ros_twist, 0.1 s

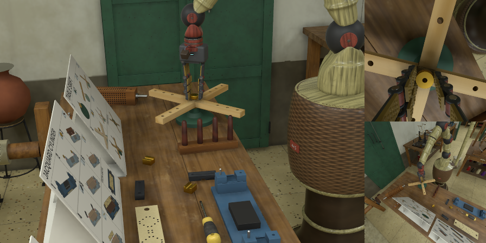R 494 -209 885, 0 0 -100, -78 62 0, 29. Base. Camera 1078 1467 1536, -28 -88 -39, -95 32 -3

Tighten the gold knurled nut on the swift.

twist: {linear: {x: 0.000, y: 0.000, z: 0.000}, angular: {x: 0.03, y: -0.02, z: -2.14}}
gripper: {position: 0.019}
cmd_vel: {linear: {x: 0.000, y: 0.000}, angular: {z: 0.00}}
